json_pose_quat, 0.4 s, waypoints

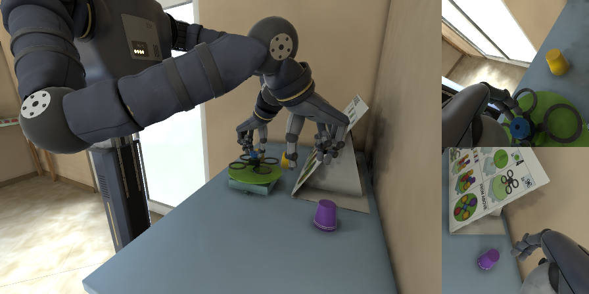R 601 -86 183, 0 1 -100, 64 77 1, 60, tips 15 10 124, 24 84 125, 6 84 125, -10 40 66, -21 39 59. L 420 114 110, 0 0 -100, 84 -54 0, 37, tips 15 -21 124, 24 -73 125, 6 -72 125, -10 -41 63, -21 -39 58. Base. Camera 634 -495 336, -46 83 -30, 88 47 -4
{"right": {"position": [0.601, -0.086, 0.183], "rotation": [0.000, -0.342, -0.940, -0.004], "gripper": 0.060, "thumb": [0.015, 0.010, 0.124], "index": [0.024, 0.084, 0.125], "middle": [0.006, 0.084, 0.125], "ring": [-0.010, 0.040, 0.066], "little": [-0.021, 0.039, 0.059]}, "left": {"position": [0.420, 0.114, 0.110], "rotation": [0.001, 0.876, 0.482, 0.002], "gripper": 0.037, "thumb": [0.015, -0.021, 0.124], "index": [0.024, -0.073, 0.125], "middle": [0.006, -0.072, 0.125], "ring": [-0.010, -0.041, 0.063], "little": [-0.021, -0.039, 0.058]}, "base": [0.000, 0.000, 0.000]}

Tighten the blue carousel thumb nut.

{"right": {"index": [0.024, 0.085, 0.125]}, "left": {"rotation": [-0.001, 0.618, 0.786, 0.000], "middle": [0.006, -0.073, 0.125], "ring": [-0.010, -0.041, 0.065], "little": [-0.021, -0.039, 0.060]}}
